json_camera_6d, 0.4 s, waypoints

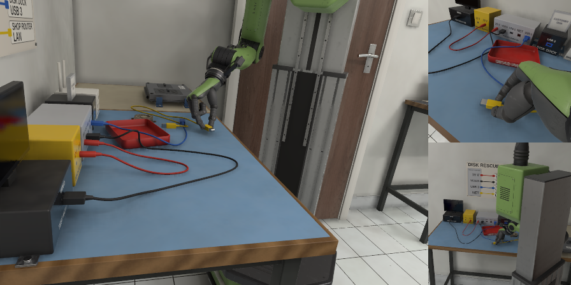R -22 -52 889, 15 99 -4, -88 12 -45, 2, tips 15 35 124, 16 60 125, 7 44 65, -10 41 58. Base. Camera 268, 10 -94 -33
{"arm": {"position": [-0.022, -0.052, 0.889], "rotation": [0.444, -0.110, -0.889, -0.883, 0.118, -0.455], "gripper": 0.002, "thumb": [0.015, 0.035, 0.124], "index": [0.016, 0.060, 0.125], "middle": [0.007, 0.044, 0.065], "ring": [-0.010, 0.041, 0.058]}, "base": [0.000, 0.000, 0.000]}

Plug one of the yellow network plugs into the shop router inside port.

{"arm": {"position": [-0.039, -0.086, 0.888], "rotation": [0.443, -0.109, -0.890, -0.883, 0.117, -0.455], "gripper": 0.001, "thumb": [0.016, 0.039, 0.123], "index": [0.017, 0.054, 0.123], "middle": [0.006, 0.044, 0.065], "ring": [-0.010, 0.041, 0.058]}, "base": [0.000, 0.000, 0.000]}
